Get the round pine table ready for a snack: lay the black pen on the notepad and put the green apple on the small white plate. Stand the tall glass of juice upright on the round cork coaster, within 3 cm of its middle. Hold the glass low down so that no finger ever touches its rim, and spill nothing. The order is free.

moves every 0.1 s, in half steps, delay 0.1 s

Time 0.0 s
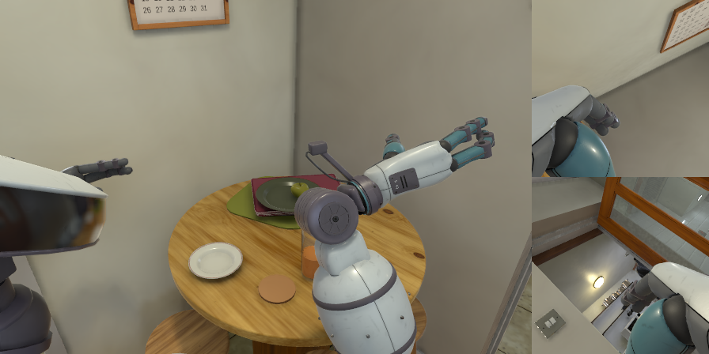C528 R571552396555490583576466445119t521486652i530630654m506630655e558667323 L408587426599487498498496400119t521513652i530370654m506370654e312670325

hold
L505502505501500502500t500497501i500503501m500504500
L513504511501500504500t500493501i500507501m500507500
L531508525502498508500t500490501i500510501m500510500
L548514541502498514500t500489500i500510500m500511500
L563520554503498518500t500495500i500503500m500505500
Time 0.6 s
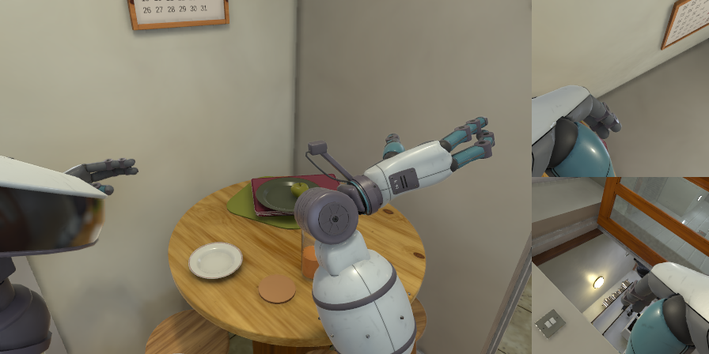C528 R571552396555490583576466445119t521486652i530630654m506630655e558667323 L413588430600492499498497400106t522505653i530380655m506378654e313669328

L572522562503498520500t500496500i500504500m500504500
L575522565504496522500t500493501i500504500m500503500
L577522565504496522500t500498500i500500499m500502500
L577522565504496522500t500498500i500499500
L577522567504496522500t500503500i500499500
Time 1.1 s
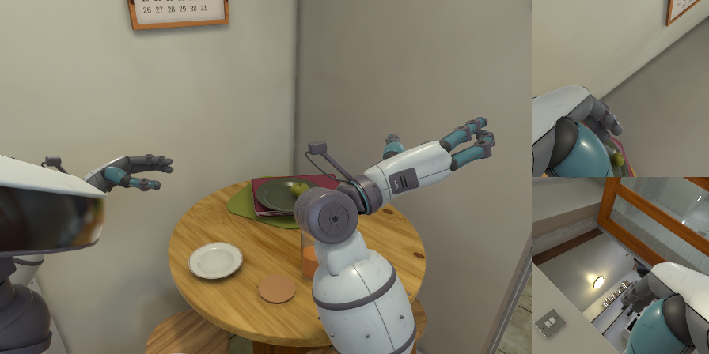C528 R571552396556490583576466445119t521486652i530630654m506630655e558667324 L432595446600510500500500400093t522497654i530384654m506385654e321664348

L577522567504496524500t500502500
L579522564504496524500
L579522564504496522500
L579524564504496522500
L579524564504496522500
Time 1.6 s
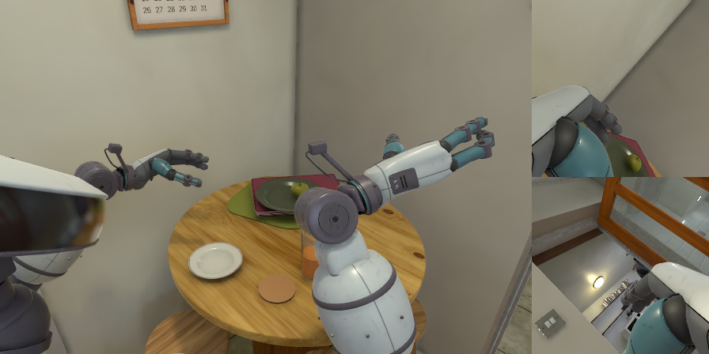C528 R571552396556490583576466445119t521486652i530630654m506630655e558667324 L453602463596529502501504400095t522499654i530384655m506385654e336659368

L579524564504496522500
L579526564503496520500
L581526564503496520500
L582528561503496520500
L581528560505496517500
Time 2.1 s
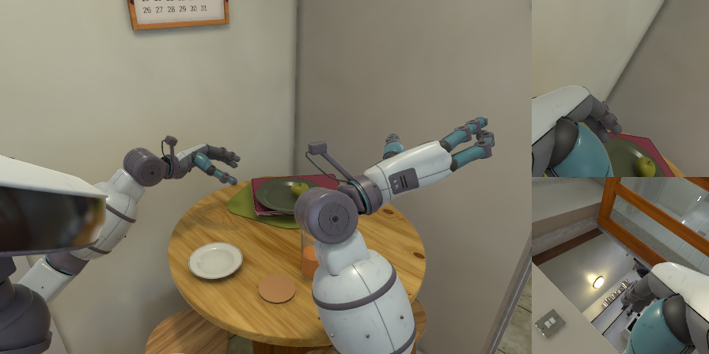C528 R571552396556490583576466445119t521486652i530630654m506630655e558667324 L474609480588546505502508400095t522499654i530384655m506385654e355652383

L581530560505496517500
L581530560502496516500
L581530560502496516500
L581534558504496515500e578462531
L578532554504496514500e575462526
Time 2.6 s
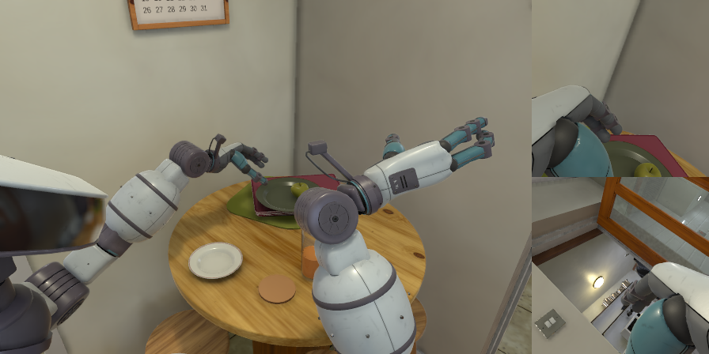C528 R571552396556490583576466445119t521486652i530630654m506630655e558667324 L496618495580559508502511401095t522499654i530384655m506385654e376643393

L571530550503496512500
L557524537503498510500
L537516523502498506500
L518508514503498503500
hold
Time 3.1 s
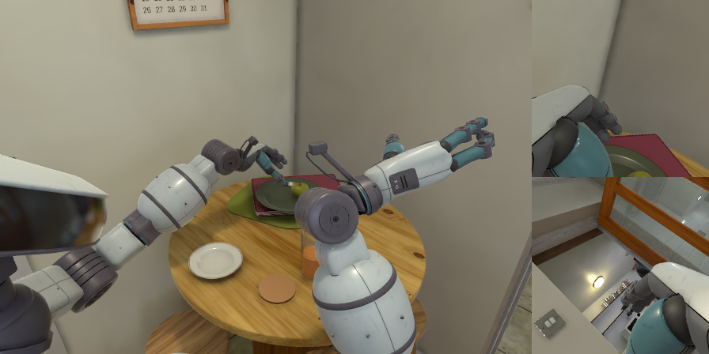C528 R571552396556490583576466445119t521486652i530630654m506630655e558667323 L510624505575565510502512401095t522499654i530384655m506385654e392635398

L502502499
hold
Lt500501500
L504504501t500497500i500503500m500503500
L510512499i500502500m500501500
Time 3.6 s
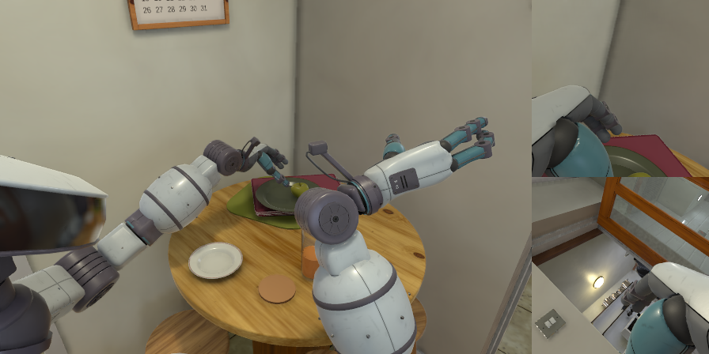C528 R571552396555490583576466445119t521486652i530630654m506630655e558667323 L511624506575566511503514401095t521500654i530384655m506385654e393635398

L520524499t500489501i500507501m500504500
L531538500t500499500i500502500
L537542501t500498500i500504500m500504500
L539542500498500501500t500499500i500501500m500501500
L535536501t500489500i500506500m500504500
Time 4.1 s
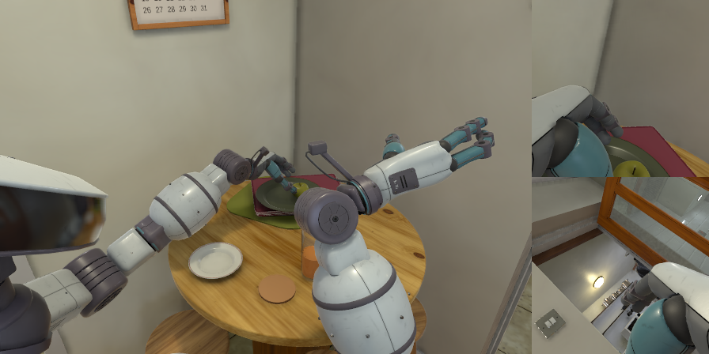C528 R571552396555490583576466445119t521486652i530630654m506630655e558667323 L517632505575566511502513401085t522494654i530390655m506389654e398637397

L533532502500498500500t500500499i500501500m500503500
L527526501t500499499i500503499m500504500e520500497
L521520503t500498500i500502500m500503500
L511510503t500490500i500507500m500504500
Lt499500500i501500500m500501500
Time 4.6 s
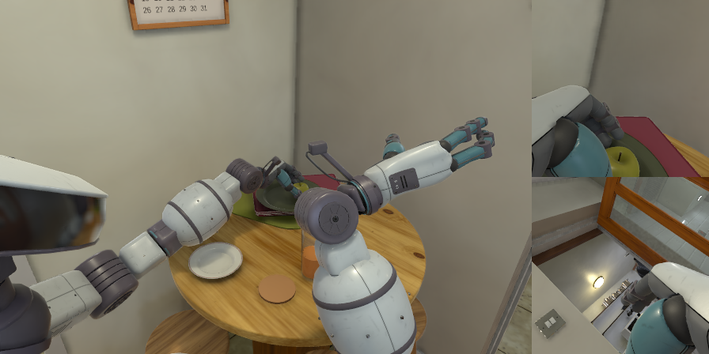C528 R571552396555490583576466445119t521486652i530630654m506630655e558667323 L526640506575566511503513401074t522489653i530395655m506394654e405637396

L500500500t500503500i500498500m500499500
hold
Lt500501500i499500500m500501500
Lt500496500i500505500m500505500
Lt500492500i500508500m500508500
Lt500489500i500511500m500510500
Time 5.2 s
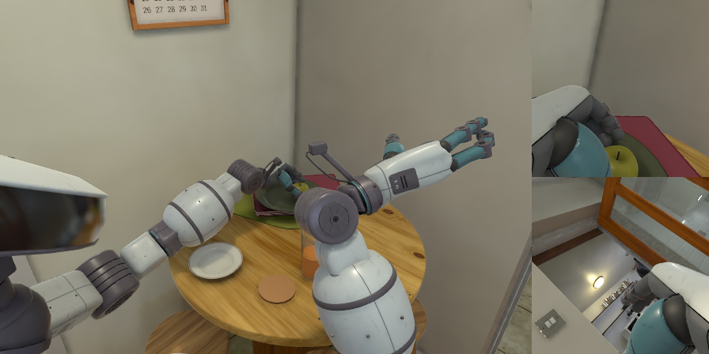C528 R571552396555490583576466445119t521486652i530630654m506630655e558667323 L526640506575566511503513401073t521488653i529396655m506396655e406637396

Lt500489500i500511500m500511500
Lt500490500i500511500m500511500
Lt500496500i500505500m500501500
Lt500501500i500501500m500501500
Lt500493499i500504499m500503499
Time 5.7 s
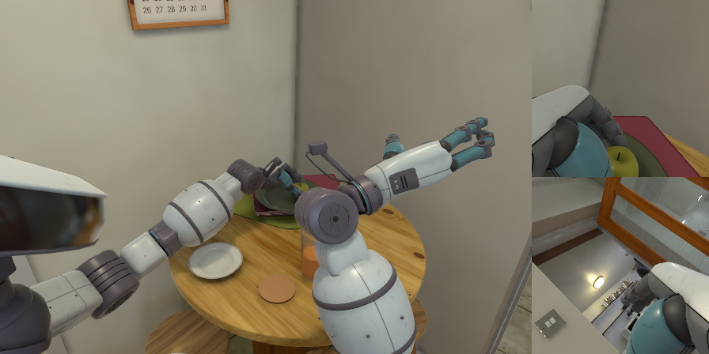C528 R571552396555490583576466445119t521486652i530630654m506630655e558667323 L526640506575566511503513401050t522478654i530409655m506407655e406637396

Lt501486497i500509498m500506498
Lt501480496i500512497m500507498
Lt501482496i500511498m500507498
Lt501481496i500512498m500509498
hold
hold
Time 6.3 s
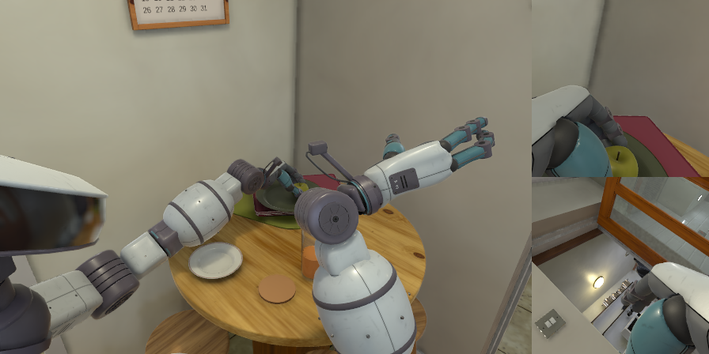C528 R571552396555490583576466445119t521486652i530630654m506630655e558667323 L526640506574566511503513401047t522476653i530411654m506407654e406637396

L498486499
L495470495
L488444487500498500500
L481428476
L466428457500496500500
L450444441500492500500e443524494
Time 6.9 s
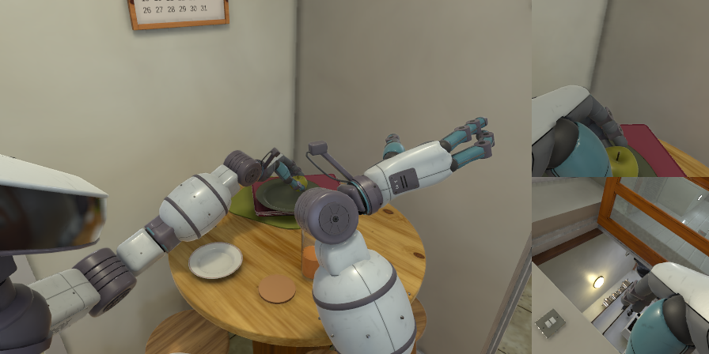C528 R571552396555490583576466445119t521486652i530630654m506630655e558667323 L524632504574566511504513401047t522477653i530412654m506408654e403636396

L438470427500492500500e432542485
L431490419500492500500e424548476
L430504415498492501500e415544474
L430506413498492501500e418540472
L428508413498492501500e427544465
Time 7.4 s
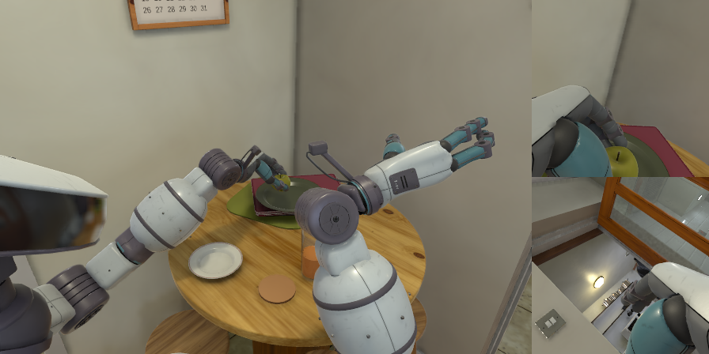C528 R571552396555490583576466445119t521486652i530630654m506630655e558667323 L507622485574565519513513402047t522477653i530412654m506408654e385646392

L428508413498492501500e432542462
L429508415498492501500e434538461
L430508415499492502500e436536461
L430510415499492502500e438534458
L431512417498492501500e439530456
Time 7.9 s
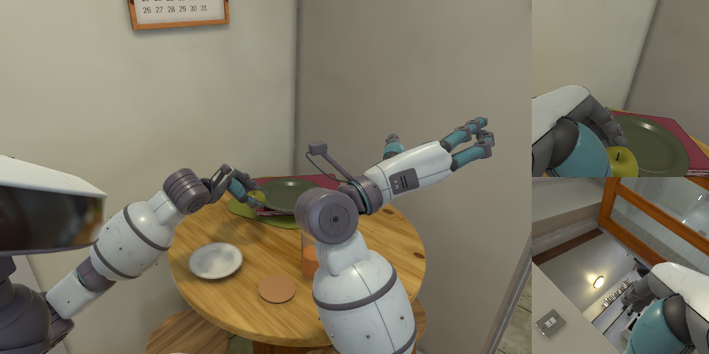C528 R571552396555490583576466445119t521486652i530630654m506630655e558667323 L487623462572565525522513403047t522477653i530412654m506408654e367657382

L434516422498492501500e441530455
L437522425499492502500e444528452
L446532433499492502500e448528451
L452542442500494500500e451528447
L464556458498496501500e457530445
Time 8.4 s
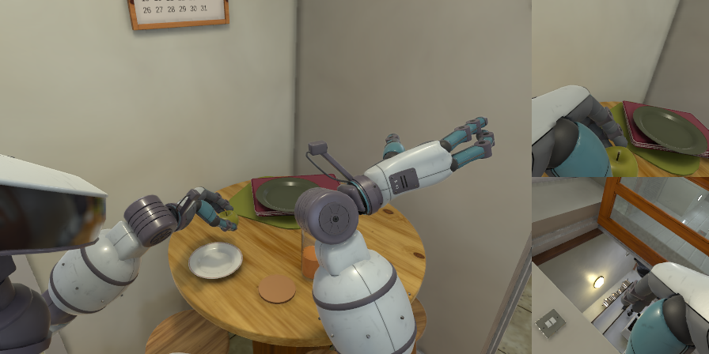C528 R571552396555490583576466445119t521486652i530630654m506630655e558667323 L471627444570565530529513405047t522477653i530412654m506408654e352665370

L476564471498496501500e466528447
L487568483e473524451
L490566486e476522455
L492552492e483516465
L497538495e490512476
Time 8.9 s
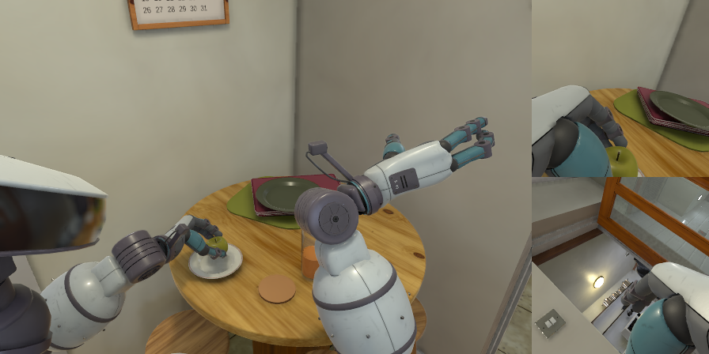C528 R571552396555490583576466445119t521486652i530630654m506630655e558667323 L463644435568565533533513406047t522477653i530412654m506408654e343672356

L499524498e495506487
L500514500e498504492
Le499502496
L498504501
hold
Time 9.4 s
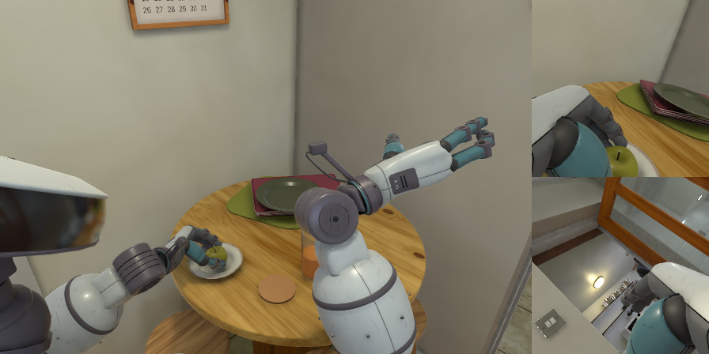C528 R571552396555490583576466445119t521486652i530630654m506630655e558667324 L463649435569565533532513406047t522477653i530412655m506408654e341674352

hold
hold
L500500500
hold
hold
hold
L500500500
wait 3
Lt500482497
Lt500491499i499505499m500504499
Lt501500500i500499500m500500501
Lt500501500m500499500
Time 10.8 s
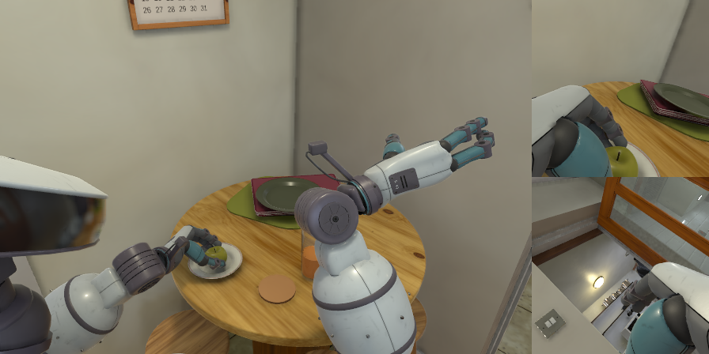C528 R571552396555490583576466445119t521486652i530630654m506630655e558667324 L463649434568565532532513406047t522477653i530412655m506408654e341674352

Lm500499500
Lt499500500i500499500m500499500
Lt500501500i500498500m500498500
Lt500504500i500496500m500495500
hold
Lt500502500i500497500m500498500
Lt499498500i500498500m500502500
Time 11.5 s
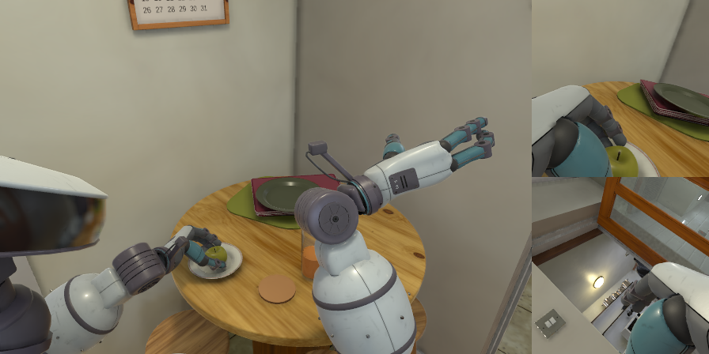C528 R571552396555490583576466445119t521486652i530630654m506630655e558667324 L463649434568565532532513406057t522482653i530407655m506402655e341674352

L498494499t499501500i500495500m500499500
L493486496t499499500i500498500m500501500
L486470493500498500500t500503500i500496500m500497500
L478450487t500506500i500494500m500494500
L469432483t500507500i500493500m500493500e481474523
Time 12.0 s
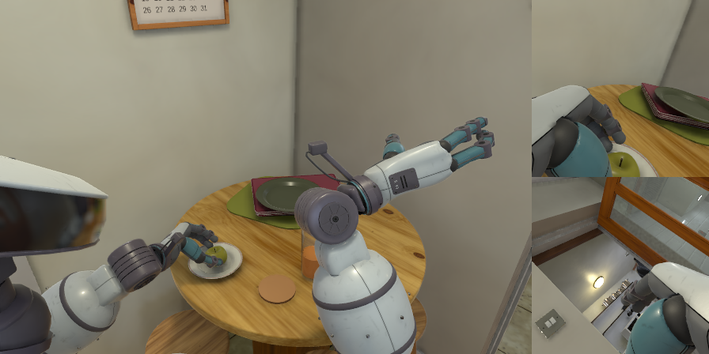C528 R571552396555490583576466445119t521486652i530630654m506630655e558667324 L461645433568565533533513407061t521483653i530402655m506402655e340674353

L462422481e475466529
L460420481e477464531
L462424481e480466528
L469438483e483472523
L481458489
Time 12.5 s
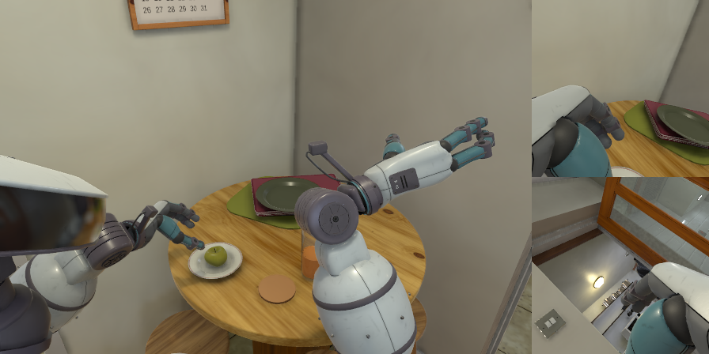C528 R571552396555490583576466445119t521486652i530630654m506630655e558667323 L450625429568565533533513407073t521489653i530396655m506396655e335666359

L490480494
L496492499
hold
hold
L502500501t500499500i499500500m500501500
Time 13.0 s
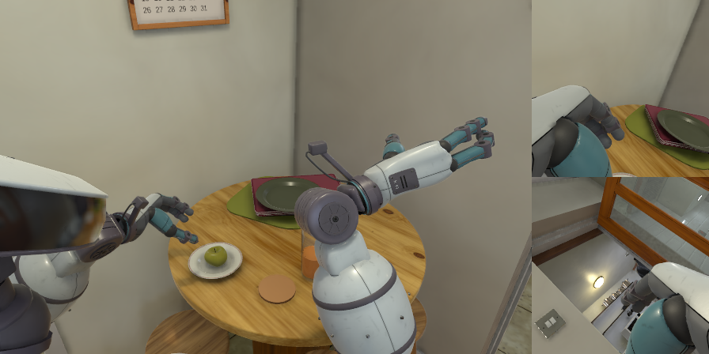C528 R571552396555490583576466445119t521486652i530630654m506630655e558667323 L448621427568565533533513407073t521489653i530396655m506396655e334663362

L510498499499502498500t500503500i499497500m500497500
L524496496499504496500t500506500i500494500m500493500
L545492490498504492500t500510500i500491500m500490500
L564490485497506490500t500511500i500489500m500489500e554516519
L581490479498508486500e565518518
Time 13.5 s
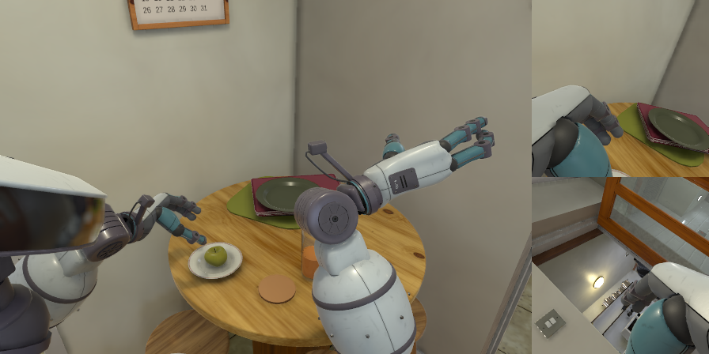C528 R571552396555490583576466445119t521486652i530630654m506630655e558667323 L454620426571564531532511406084t521494653i530390655m505389655e339665363

L589492475498510484500e571524513
L592502474496510485500e576528505
L594514480496510486500e571530496
L594526486499508488500e565532487
L591536491499508488500e559532481
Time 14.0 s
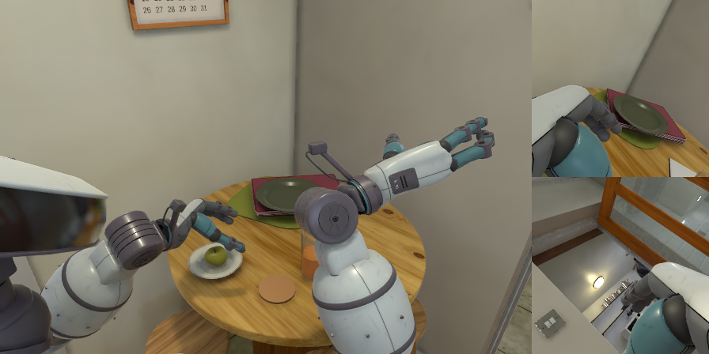C528 R571552396556490583576466445119t521486652i530630654m506630655e558667324 L480620420581554522524504403100t521502653i530382655m505382655e358671366

L586548496497506488500e551532474
L579558502497504490500e544530470
L568560507498504494500e534526471
L556556508499502496500e526522475
L537544507
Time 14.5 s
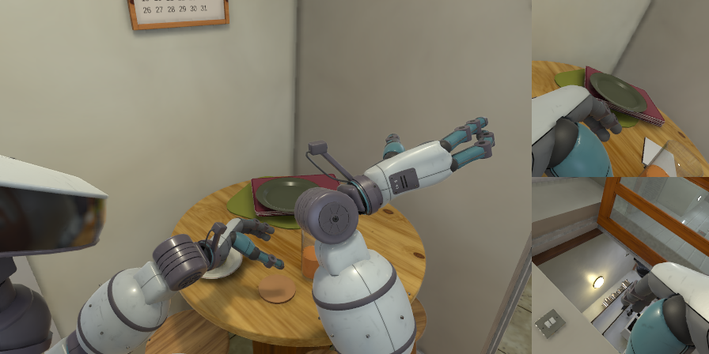C528 R571552396556490583576466445119t521486652i530630654m506630655e558667324 L500631419586548517519501402100t521502653i530382655m505382655e371678360

L522528505499500498500
hold
hold
L498500501
hold
L502502501t500499500i500501500m500501500
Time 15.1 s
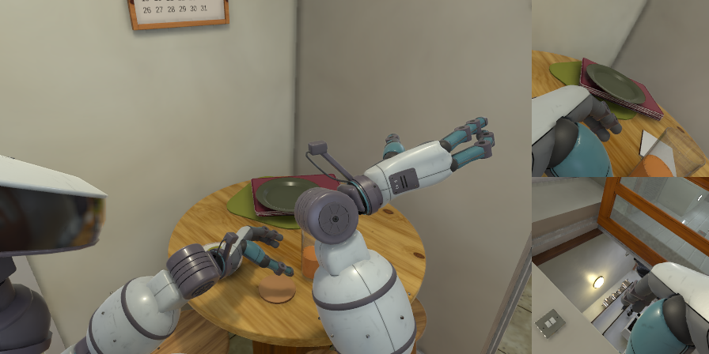C528 R571552396555490583576466445119t521486652i530630654m506630655e558667323 L505638420586547517519500402100t521502653i530382655m505382655e374681357

L509506502i501500500m501500500
L520512505t500495501i500503501m500501500
L535518509t500499500i500501500
L549524512t500496500i500504500m500504500e535504501
L552522511i500502499m500505499e538502503
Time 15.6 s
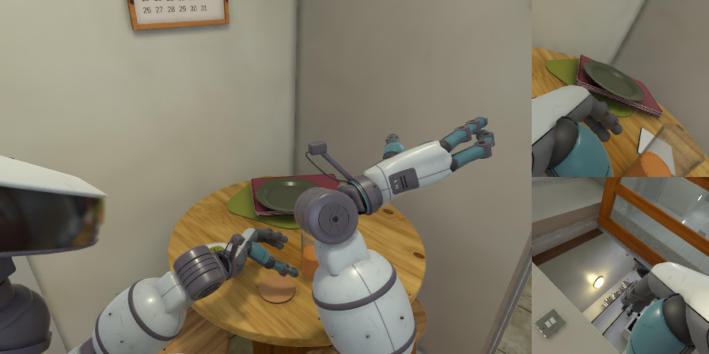C528 R571552396555490583576466445119t521486652i530630654m506630655e558667323 L508639421586547517519500402096t521499654i530384655m506383655e377681357

L550518510t500497500i500503500e538500503
L544510509t500497500i500504500m500505500e535500501
L539506508t500497500i500505500m500505501e533498502
L533504506t500497500e528498503
L526504506t500497500i500503500e519500503
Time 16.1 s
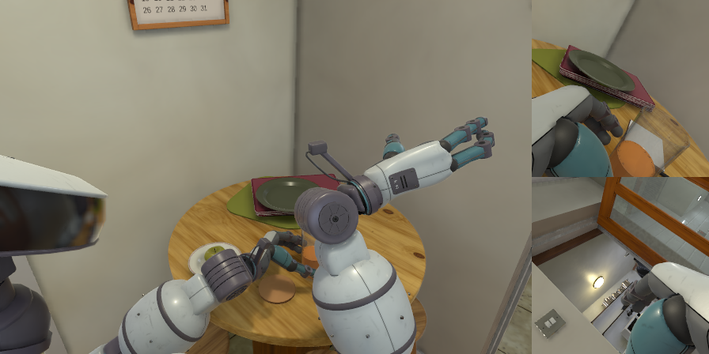C528 R571552396556490583576466445119t521486652i530630654m506630655e558667323 L522644423586547517519500402085t521495654i530390655m506390654e387681357

L513502503m500501500
Lt500491500i500506500m500503499
Lt500499500i500501500m500501500
L500500500t500496500i500503500m500502500
Lt500501500m500502500
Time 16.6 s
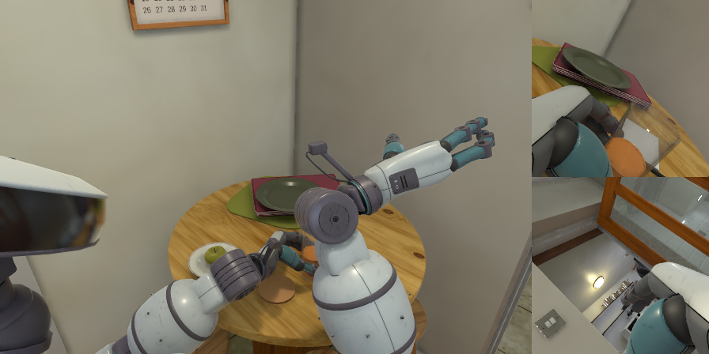C528 R571552396555490583576466445119t521486652i530630654m506630655e558667324 L526645424586547517519500402074t521489654i530395655m506394655e390681358

Lt500496500i500505500m500505500
Lt500494500i500508500m500508500
Lt500490500i500510500m500510500
Lt500490500i500511500m500511500
Lt500490500i500510500m500511500
Lt500497499i500503499m500501499
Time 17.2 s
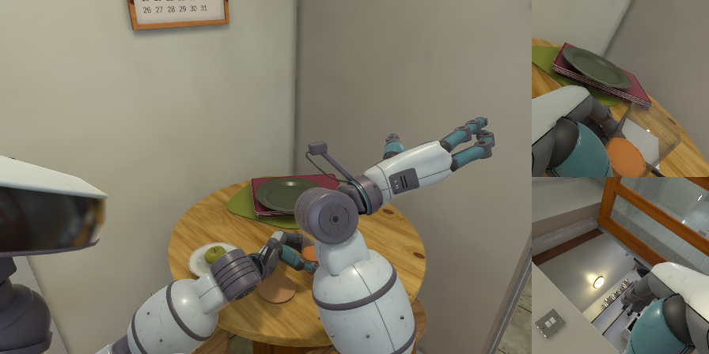C528 R571552396555490583576466445119t521486652i530630654m506630655e558667324 L526644424586547517519500402056t522482654i530406655m506405655e391681358

Lt501484497i500509498m500503498
Lt502472494i500515496m500506497
Lt502469494i500518496m500509498
Lt502469494i499521496m500512498
hold
